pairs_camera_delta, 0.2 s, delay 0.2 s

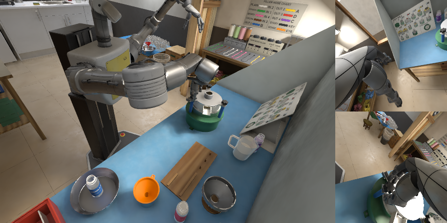R 141 -84 858, -6 76 65, 7 -65 76, 41, tips 14 22 134, 26 79 136, 7 80 135, -11 43 71. L 173 -586 1119, -7 76 65, -95 -25 19, 104, tips 9 10 133, 25 -112 135, 7 -113 135, -11 -113 131. Base. Camera 1464, 7 -76 -65

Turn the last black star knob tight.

R: position x=-2 y=-2 z=+1 rotation rx=+0.2 ry=-6.9 rz=-5.5 grip=-11 thumb thumb_x=+1 thumb_y=+4 thumb_z=+0 index index_x=+0 index_y=-8 index_z=+0 middle middle_x=+0 middle_y=-6 middle_z=+0 | L: position x=-1 y=-1 z=+2 rotation rx=-0.1 ry=+0.0 rz=+0.0 | base forward=+0 left=+0 turn_left=+0.0
